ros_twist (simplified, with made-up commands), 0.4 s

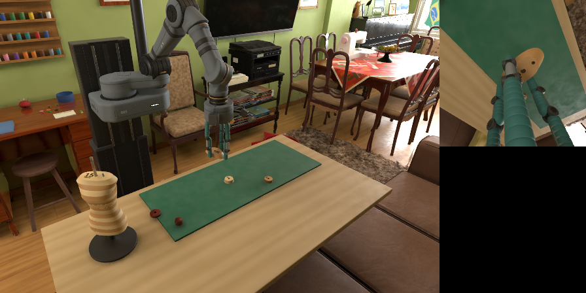R 480 205 987, 0 0 -100, -99 -15 0, 52. Base. Camera 1221 -324 1526, -71 51 -49, 58 81 -1

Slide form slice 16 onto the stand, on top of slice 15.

twist: {linear: {x: 0.052, y: -0.245, z: 0.121}, angular: {x: 0.02, y: 0.00, z: -1.46}}
gripper: {position: 0.044}
cmd_vel: {linear: {x: 0.000, y: 0.000}, angular: {z: 0.000}}
